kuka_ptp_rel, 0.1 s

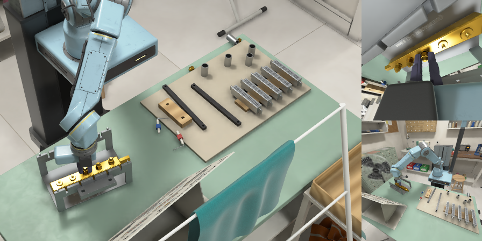R joints 14 47 -35 88 13 64 -44, 533 -326 52, 1 0 -100, -52 -85 -1, 12. Torso joints 517. Camera 1408 -803 1369, -48 45 -75, 66 75 3

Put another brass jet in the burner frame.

PTP_REL {A1 -1.50, A2 1.25, A3 -3.16, A4 -0.39, A5 2.26, A6 1.74, A7 9.94}
GRIP(0.0)
